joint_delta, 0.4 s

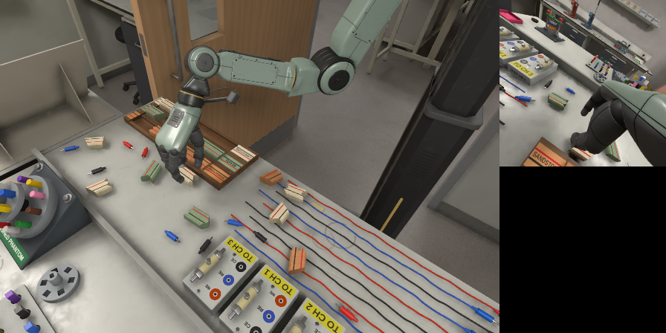R joints -43 16 90 27 -80 -35, 406 460 81, -11 1 -99, 13 99 -1, 25, tips 19 26 148, 20 88 150, 8 52 89, -13 48 79. Torso joints 817. Base. Camera 35 852 637, 31 -62 -72, -88 -48 3

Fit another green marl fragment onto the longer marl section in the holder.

R421528435497549550501t500500500i500500500m500500500r500500499 B500500500
